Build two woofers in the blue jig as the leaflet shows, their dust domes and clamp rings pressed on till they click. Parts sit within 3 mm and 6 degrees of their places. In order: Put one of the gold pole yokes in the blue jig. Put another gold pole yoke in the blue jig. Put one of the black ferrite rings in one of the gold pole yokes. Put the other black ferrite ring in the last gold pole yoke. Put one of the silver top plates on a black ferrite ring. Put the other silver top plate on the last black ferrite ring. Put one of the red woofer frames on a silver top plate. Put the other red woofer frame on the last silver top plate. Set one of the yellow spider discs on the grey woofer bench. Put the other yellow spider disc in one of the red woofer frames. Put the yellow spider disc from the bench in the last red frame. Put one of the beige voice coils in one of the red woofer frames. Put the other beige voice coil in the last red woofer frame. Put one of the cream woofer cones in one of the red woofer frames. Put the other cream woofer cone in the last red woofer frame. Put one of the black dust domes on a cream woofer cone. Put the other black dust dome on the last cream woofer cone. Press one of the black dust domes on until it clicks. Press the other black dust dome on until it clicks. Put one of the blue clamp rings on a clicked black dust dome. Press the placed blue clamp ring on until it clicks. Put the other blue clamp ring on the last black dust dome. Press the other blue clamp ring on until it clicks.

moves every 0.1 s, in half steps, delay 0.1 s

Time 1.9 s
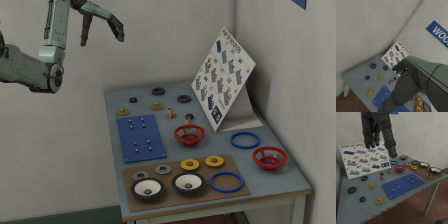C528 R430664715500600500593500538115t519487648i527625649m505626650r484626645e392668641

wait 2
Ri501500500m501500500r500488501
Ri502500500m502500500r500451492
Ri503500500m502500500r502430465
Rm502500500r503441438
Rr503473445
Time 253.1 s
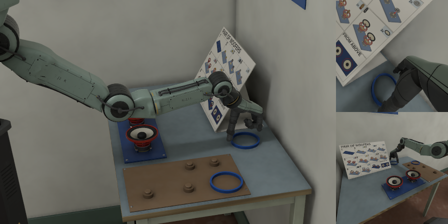C528 R560737656500600500588500547080t520487647i520619650m508552590r487548580e453681616

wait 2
R500516500
R500530500
R500528500
R500518500
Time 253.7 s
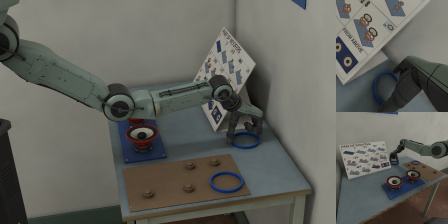C528 R561741656500600500588500547080t520487647i520619650m508552590r487548580e453681616

hold
hold
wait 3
Rt500506502i500501500
Rt500510501i500498500
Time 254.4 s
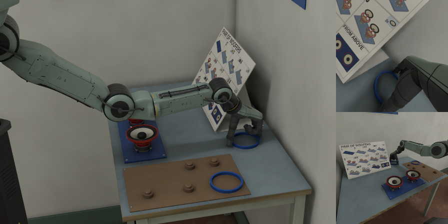C528 R560742656500600500588500547080t520487647i520619650m508552590r487548580e453681616

Rt500512501i500494500
Rt500511500i500491500
Rt499500500i500499500r500500499
Rt500503502i500496502m500500497r500500497
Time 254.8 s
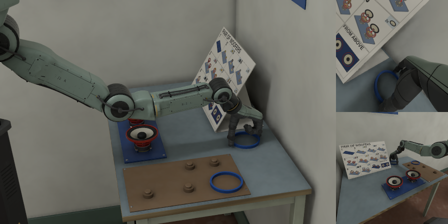C528 R560742656500600500588500547069t520496648i520617649m508552590r487548580e453681616

Ri500496502m500499496r500500496
Rt500507501i500492501
Ri500493500m500500496r500500496
Rt500507500m500500496
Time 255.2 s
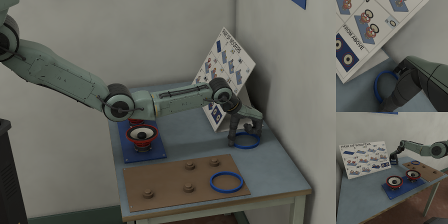C528 R560742656500600500588500547069t520495649i519616650m508551586r487548576e453681616

Rr500500497
Rm500501497r500501498
R500490500
R500476500
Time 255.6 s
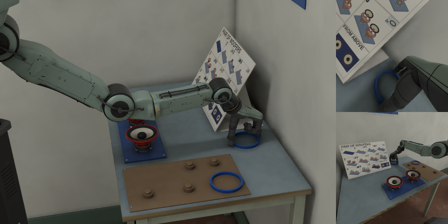C528 R560742656500600500588500547069t519496648i519616650m508552581r487549572e453681616

R486460500
R466446497
R446452495m500500499r500501499
R431470495
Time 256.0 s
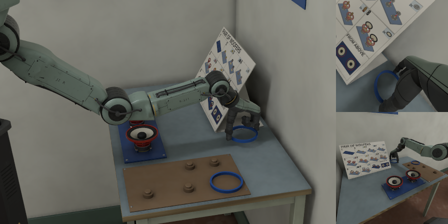C528 R556732655501600500588499547070t519496648i519616650m508553581r487550572e447688615

R422484494
R413486493
R405484492
R397480492
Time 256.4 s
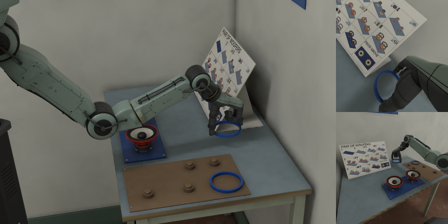C528 R538728654501600500588499547070t519496648i519616650m508553580r486550571e432700612

R393480492
R391480490
R391480490
R392480493
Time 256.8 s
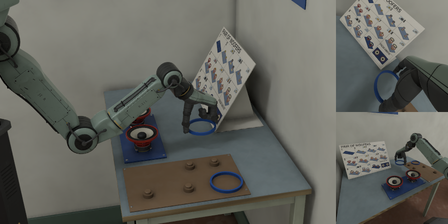C528 R514723652502600500589498547070t519496648i519616650m508553580r487550571e416709609

R390480492
R390480492
R390482492
R391480490
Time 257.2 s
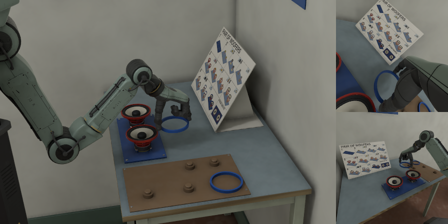C528 R487718650502600500588499547070t519496648i519616650m508553580r487550571e400714605

R393480492
R413496493
R443518496
R472526498
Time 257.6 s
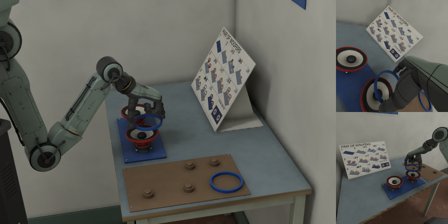C528 R470717648501600500588499547070t519496648i519616650m508553580r487550571e386717601

R491522499
R500514500
hold
hold
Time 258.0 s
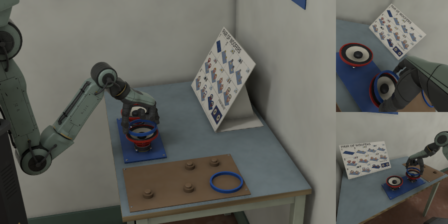C528 R468721648500600500588500547070t519496648i519616650m508553580r487550571e384717599

hold
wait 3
R498512499
R498522499
R497520501
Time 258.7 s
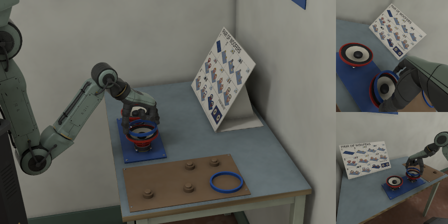C528 R468722648500600500588500547070t519496648i519616650m508553580r487550571e382717599

R497512501
R500506500
Rt501507501
hold
